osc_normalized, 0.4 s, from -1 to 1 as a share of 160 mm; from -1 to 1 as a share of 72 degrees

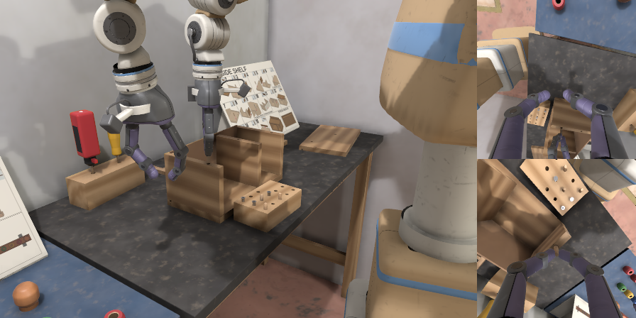R 449 -105 169, 1 2 -100, -45 89 2, 3, tips 0 -9 145, 0 10 145. L 449 87 192, -7 -20 -98, 100 -2 -7, 20, tips 0 19 146, 0 -18 147. Base. Camera 145 582 430, 30 -88 -36, -95 -33 0

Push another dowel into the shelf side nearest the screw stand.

[-0.002, -0.001, -0.040, 0.000, 0.000, 0.000, 1.00, 0.000, 0.000, 0.000, 0.000, 0.000, 0.000, 0.000, 0.000, 0.000, 0.000, 0.000, 0.000, 0.68, 0.000, 0.000, 0.000, 0.000, 0.000, 0.000, 0.000, 0.000, 0.000]
